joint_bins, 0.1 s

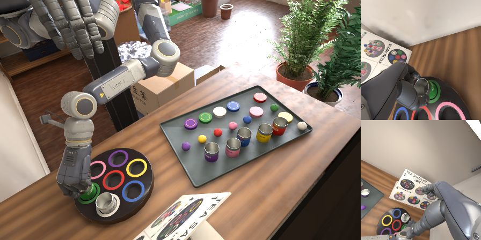R joints -41 102 29 68 -59 -116 -14, 532 -71 469, 0 0 -100, 100 0 0, 96, tips 15 -12 123, 21 106 124, 4 106 125, -13 107 122, -28 104 102. L joints -19 71 -71 52 45 -58 30, 533 -238 77, 2 -2 -100, -74 67 -3, 25, tips 15 -19 124, 15 -73 125, 6 -45 63, -10 -43 56, -22 -42 51. Torso joints 566. Base. Camera 934 -98 624, -62 29 -73, 49 87 -8

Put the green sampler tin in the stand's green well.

128 128 128 128 128 128 128 255 128 128 128 128 128 128 128 128 128 128 128 128 128 128 128 128 127 128 128 128 129 128 28 128 128 128 128 128 128 128 128 128 128 128 128 128 128 128 128 128 128 128
